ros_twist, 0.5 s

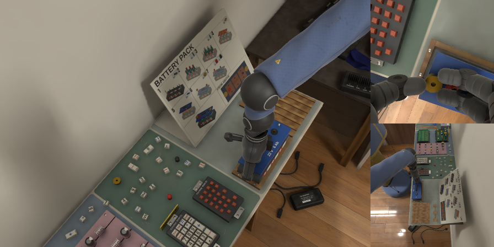R 572 -212 94, 0 1 -100, 54 -84 0, 14, tips 0 -19 158, 15 17 160, -15 17 160. Base. Camera 263 183 1092, 47 -28 -83, -62 -78 -9

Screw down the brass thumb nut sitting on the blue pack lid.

twist: {linear: {x: 0.003, y: 0.001, z: 0.000}, angular: {x: 0.00, y: 0.01, z: -1.83}}
gripper: {position: 0.000}
thumb: {thumb_x: 0.000, thumb_y: 0.000, thumb_z: 0.000}
index: {index_x: 0.000, index_y: -0.002, index_z: 0.000}
middle: {middle_x: 0.000, middle_y: 0.000, middle_z: 0.000}
cmd_vel: {linear: {x: 0.000, y: 0.000}, angular: {z: 0.000}}
